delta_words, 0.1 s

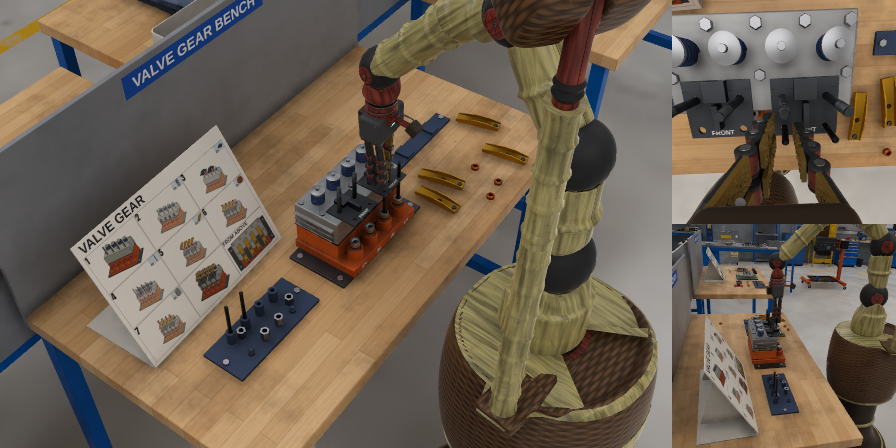R 70 1265 1354, 2 100 0, 59 -1 81, 20. Base. Camera 1451, -2 72 69, 100 2 0

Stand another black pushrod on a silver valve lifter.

R right 2 up 15 near 2 B500500500
